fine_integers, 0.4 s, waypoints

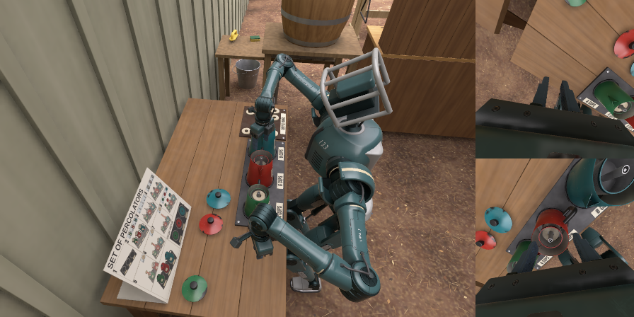R 357 -93 225, 0 0 -100, -58 -81 0, 69. L 330 430 222, 1 0 -100, 36 -93 0, 24. Base. Camera 347 860 1103, 8 -69 -72, -99 -12 0
35697,-9287,22510,-29913,9593,-48,6869,33033,42957,22202,30850,5781,106,2353,0,0,0

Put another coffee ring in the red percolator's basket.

39920,-23484,23692,-29939,9595,-8,6928,33056,42916,22259,30855,5785,114,2412,0,-9,0
